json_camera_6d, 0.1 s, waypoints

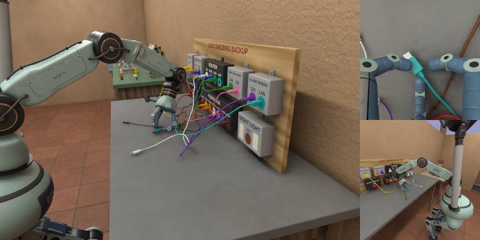R -92 41 1067, -29 95 -12, 50 26 83, 28, tips 0 -22 133, 19 11 132, -19 11 133. Base. Camera 424, -4 -93 -35
{"arm": {"position": [-0.092, 0.041, 1.067], "rotation": [-0.816, -0.176, 0.551, 0.502, 0.258, 0.825], "gripper": 0.028, "thumb": [0.000, -0.022, 0.133], "index": [0.019, 0.011, 0.132], "middle": [-0.019, 0.011, 0.133]}, "base": [0.000, 0.000, 0.000]}

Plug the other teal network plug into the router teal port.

{"arm": {"position": [-0.092, 0.042, 1.067], "rotation": [-0.816, -0.177, 0.551, 0.502, 0.258, 0.826], "gripper": 0.022, "thumb": [0.000, -0.019, 0.132], "index": [0.016, 0.009, 0.131], "middle": [-0.016, 0.009, 0.131]}, "base": [0.000, 0.000, 0.000]}
